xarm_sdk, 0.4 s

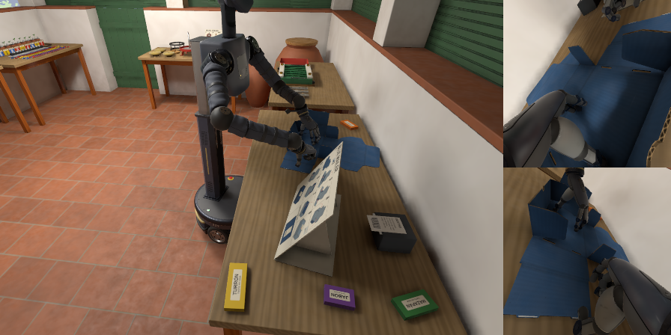R 533 -258 43, 7 14 -99, 39 91 15, 28, tips 16 16 107, 16 77 107, 7 43 74, -10 40 66, -21 39 59. L 500 27 16, 1 -1 -100, -84 55 -2, 92, tips 15 5 125, 21 -103 125, 4 -100 125, -12 -104 122, -28 -103 103. Base. Camera 665 -1380 780, -28 77 -57, 94 34 0
right.set_servo_cartesian([533.0, -257.7, 42.6, 171.3, 0.3, 156.4])
right.set_gripper_position(251)
right.move_thumb(16.3, 16.5, 106.7)
right.move_index(16.1, 76.7, 107.3)
right.move_middle(6.6, 43.1, 73.8)
right.move_ring(-10.2, 40.3, 66.0)
right.move_little(-21.2, 39.5, 59.2)
left.set_servo_cartesian([499.9, 27.4, 15.9, -179.1, 0.1, -123.4])
left.set_gripper_position(813)
left.move_thumb(14.6, 5.4, 125.0)
left.move_index(20.8, -103.2, 125.1)
left.move_middle(3.8, -99.8, 124.7)
left.move_ring(-12.1, -104.2, 121.7)
left.move_little(-28.1, -103.1, 102.9)
base.move(0.0, 0.0, 0.0)

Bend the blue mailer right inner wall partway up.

right.set_servo_cartesian([506.7, -273.1, 15.2, 174.2, -0.3, 161.8])
right.set_gripper_position(254)
right.move_thumb(16.4, 16.5, 106.7)
right.move_index(16.2, 75.9, 107.7)
right.move_middle(6.6, 43.2, 73.5)
right.move_ring(-10.4, 40.3, 65.4)
right.move_little(-21.0, 39.7, 58.8)
left.set_servo_cartesian([497.7, 30.2, 4.1, -180.3, -0.1, -123.3])
left.set_gripper_position(845)
left.move_thumb(14.7, 8.9, 124.2)
left.move_index(20.7, -102.4, 125.2)
left.move_middle(3.8, -103.3, 125.5)
left.move_ring(-12.1, -104.0, 121.8)
left.move_little(-28.0, -103.0, 103.0)
